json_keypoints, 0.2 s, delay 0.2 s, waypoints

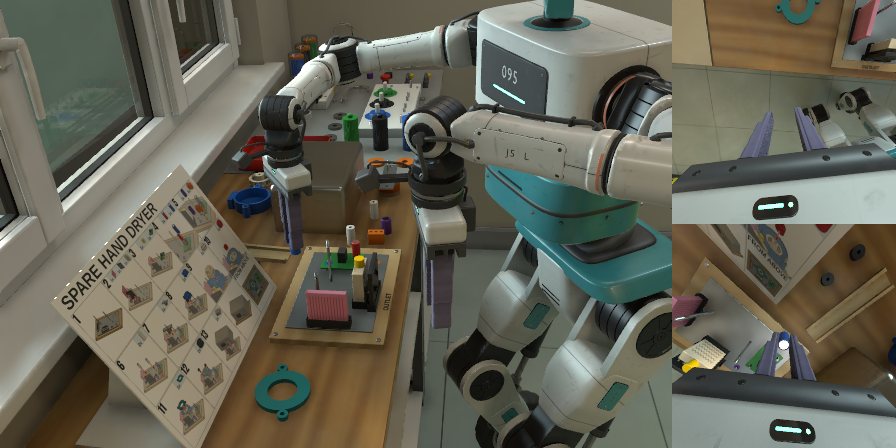R 499 -174 83, 1 0 -100, 13 -99 1, 19. L 399 270 198, 0 0 -100, -26 -97 0, 40. Base. Camera 712 955 764, -22 -84 -50, -95 30 -8
{"right": {"points": [497.6, -173.2, 203.4, 496.3, -154.2, 83.3, 501.3, -193.1, 83.5]}, "left": {"points": [399.1, 270.1, 317.6, 390.8, 241.4, 197.5, 406.6, 299.6, 197.7]}, "base": [0.0, 0.0, 0.000]}

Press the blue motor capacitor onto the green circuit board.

{"right": {"points": [443.1, -150.5, 214.6, 441.1, -140.7, 94.6, 445.7, -160.2, 94.6]}, "left": {"points": [399.4, 269.7, 317.7, 391.5, 240.9, 197.6, 406.4, 299.3, 197.7]}}
